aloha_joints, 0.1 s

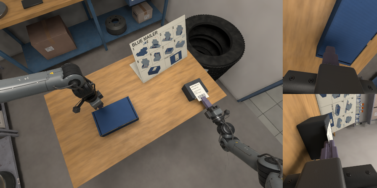R joints 31 42 -106 44 67 20 2, 530 -354 78, 86 51 -7, 6 4 100, 0. L joints 78 52 -106 107 -66 -8 99, 394 260 147, -8 -9 -99, -68 -73 12, 0. Torso joints 618. Base. Camera 216 6 865, 36 4 -93, 11 -99 0
[1.355, 0.915, -1.845, 1.860, -1.157, -0.131, 1.733, 0.00, 0.541, 0.732, -1.847, 0.772, 1.164, 0.342, 0.027, 0.00, 0.618, 0.000, 0.000, 0.000]

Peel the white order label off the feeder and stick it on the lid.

[1.355, 0.915, -1.845, 1.861, -1.158, -0.131, 1.734, 0.00, 0.552, 0.753, -1.864, 0.808, 1.152, 0.328, 0.012, 0.00, 0.618, 0.000, 0.000, 0.000]
